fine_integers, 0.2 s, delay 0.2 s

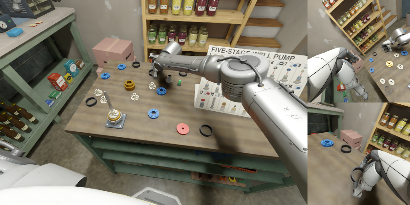R 768 223 7, -13 28 -95, 92 40 0, 29, tips 14 19 125, 17 81 124, 7 47 76, -11 44 68. L 474 466 413, 0 0 -100, -100 0 0, 104, tips 9 10 133, 25 -112 135, 6 -113 135, -11 -113 131. Base. Camera 128 25 511, 62 18 -76, 28 -96 0
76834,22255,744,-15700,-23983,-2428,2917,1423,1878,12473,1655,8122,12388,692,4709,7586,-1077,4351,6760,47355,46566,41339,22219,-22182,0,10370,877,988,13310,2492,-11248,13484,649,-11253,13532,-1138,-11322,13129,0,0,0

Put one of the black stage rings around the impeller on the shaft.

76899,22280,1195,-15698,-23990,-2457,1439,1423,2878,12173,1755,7022,12088,693,4715,7077,-1075,4453,6258,47396,46587,41328,22228,-22188,-2,10370,877,988,13310,2492,-11248,13484,649,-11253,13532,-1138,-11322,13129,1,2,1
